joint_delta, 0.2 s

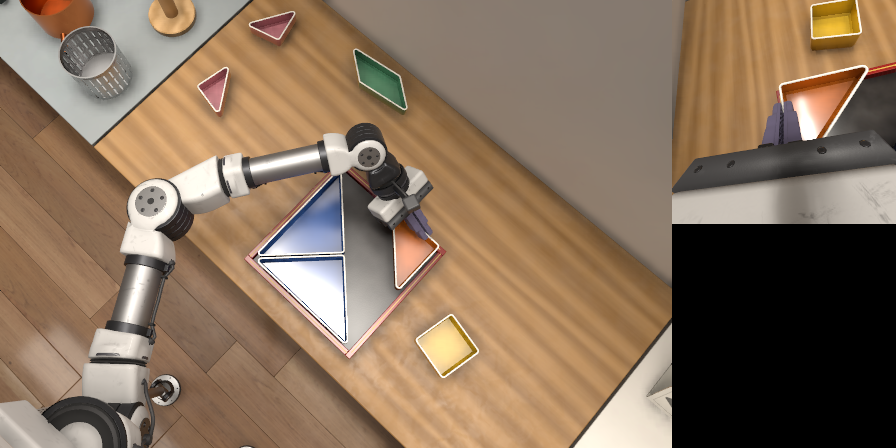R joints -38 84 85 78 58 69 62, 833 -169 78, -6 -72 -70, -100 8 0, 3. Torso joints 529. Base. Camera 544 -194 1149, 18 15 -97, 63 -77 0

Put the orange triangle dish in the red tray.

R500496504500504496501497 B500500500
